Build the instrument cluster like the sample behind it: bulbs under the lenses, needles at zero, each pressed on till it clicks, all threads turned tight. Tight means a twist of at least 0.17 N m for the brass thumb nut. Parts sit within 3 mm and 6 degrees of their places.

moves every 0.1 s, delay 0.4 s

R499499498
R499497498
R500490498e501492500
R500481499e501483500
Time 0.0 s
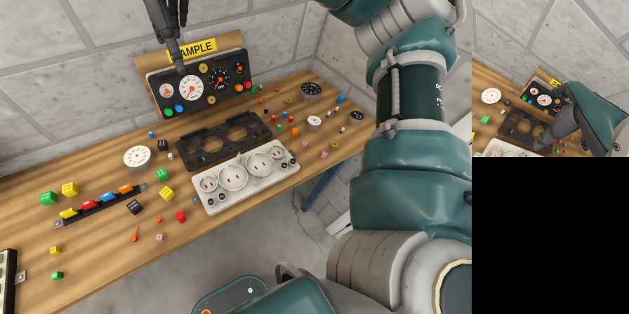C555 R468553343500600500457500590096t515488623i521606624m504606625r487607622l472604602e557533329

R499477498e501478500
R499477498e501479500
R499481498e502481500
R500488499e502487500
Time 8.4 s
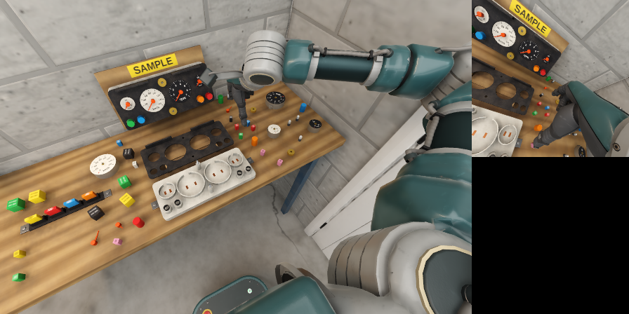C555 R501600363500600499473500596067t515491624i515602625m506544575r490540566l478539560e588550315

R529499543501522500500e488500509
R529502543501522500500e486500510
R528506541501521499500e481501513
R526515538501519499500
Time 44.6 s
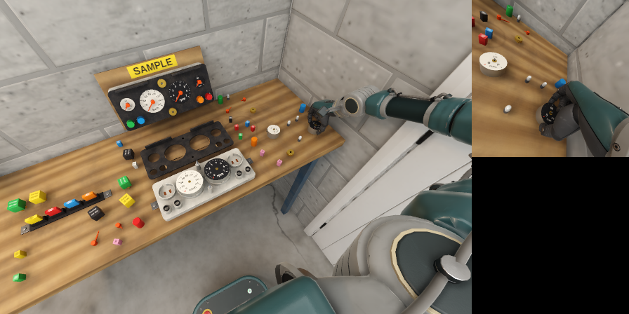C555 R570645385498600500468499595028t515516624i515576625m506543571r490540564l479540558e606557294

R472477483500498499500
R462478479500498500500m500500497r500501497l500501498
R456482477500498500500
R454487475500497500500m500500497r500501498l500501498
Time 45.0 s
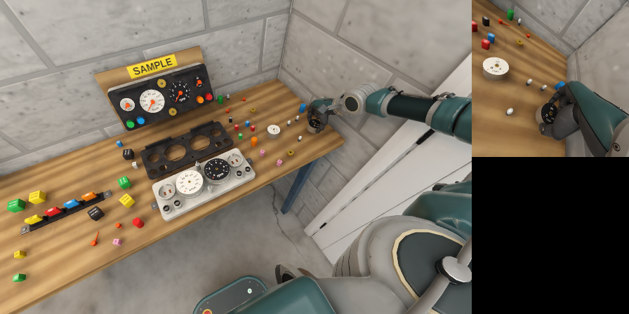C555 R567640383499600500467499594028t515516625i514575625m506543568r490540561l479540555e607557291

R453492474500497500500
R453497474500497500500m500501498r500501498l500501498
R452499474500497500500
R452499474
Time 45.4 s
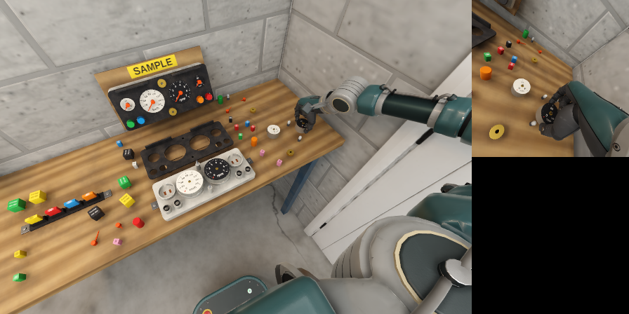C555 R549633374499600501464499593028t515516625i514575625m507543565r490541558l478541553e608556290

R452500474500498500500
R453501474500497500500e485502523
R453502473499497500500
R452503474500497500500
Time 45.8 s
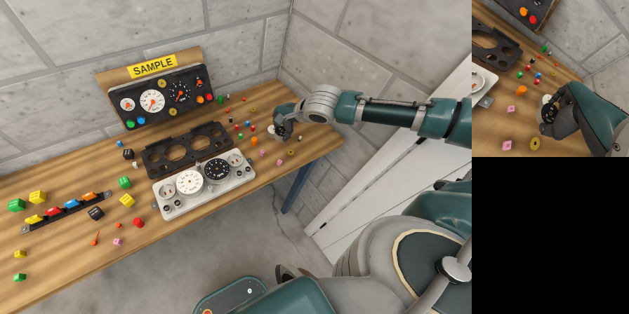C555 R528632362499600500460499592029t515516625i514575625m506544563r490542556l478542551e605557295

R456507475500497500500
R462508479500498500500
R472507484500499500500
R484506490500499500500
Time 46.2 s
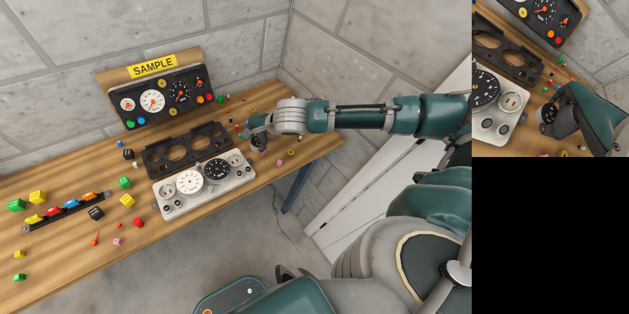C555 R508633351499600500456500590029t515516625i514575625m506544563r490542556l478542551e596559307

R493504495e494500505
hold
hold
hold
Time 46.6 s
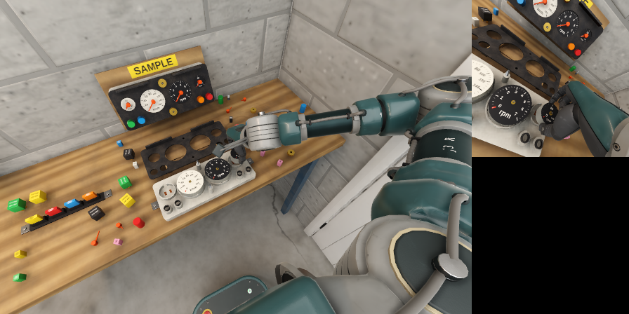C555 R496637344499600500454500589029t515516625i514575625m506544563r490542556l478542551e588563315

hold
hold
Rt499516497m500501500r499501500
R501500499
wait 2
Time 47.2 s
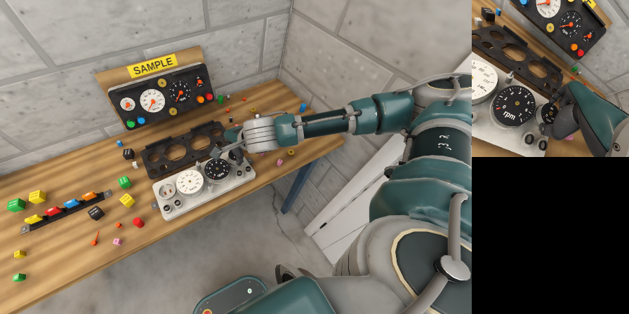C555 R495637344499600500454500589029t515516625i514575625m506544563r490542556l478542551e587562315

R499499499t502515498i502485498
hold
hold
R498500499500502500500
R497502500500503500500
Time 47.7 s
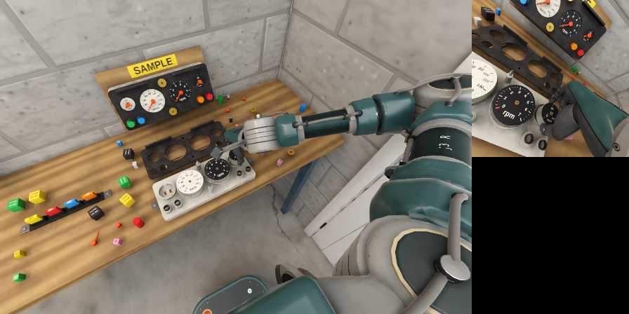C555 R496637344499600500454500589029t513516624i514575625m506545563r490543556l478542551e587562315

R497505500500504500500
R498507500
R499507499
R499506498t503516497
